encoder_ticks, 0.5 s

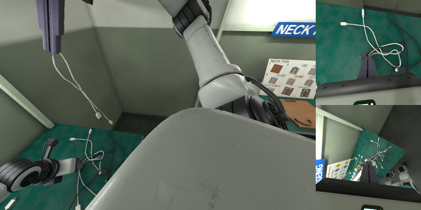R joints 125 46 -79 87 -65 97 -82, 477 -181 500, 31 36 -88, -65 -60 -47, 1. L joints 79 16 -104 84 69 -53 31, 524 -27 16, 26 -27 -93, -72 -70 0, 2. Torso joints 389. Base. Head -59 42. Camera 113 -71 565, 39 -63 -67, -85 -52 0
3467,2574,1150,3041,1311,3155,1119,1,2949,2225,860,3006,2834,1450,2404,2,389,0,0,2048,1380,2527

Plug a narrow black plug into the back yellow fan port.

3467,2574,1150,3041,1311,3155,1119,0,2949,2225,860,3006,2834,1450,2404,0,389,0,0,2048,1381,2527
